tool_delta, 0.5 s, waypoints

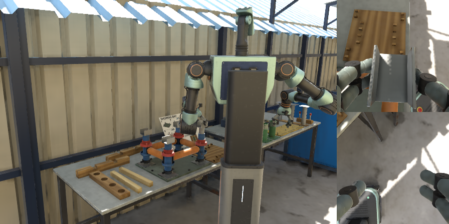R 785 508 1880, 1 96 29, 100 0 -3, 73, tips 0 -46 145, 12 45 147, -12 45 147. L 243 519 1949, 44 80 40, 67 0 -74, 45, tips 0 32 145, 12 -31 146, -12 -31 147. Base. Camera 827, 0 22 98, 100 -1 0

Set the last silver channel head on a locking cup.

R500500500500500500499t500499500i500500500m500501500 L494500507500500500485t500471489i500524493m500525493 B500500500
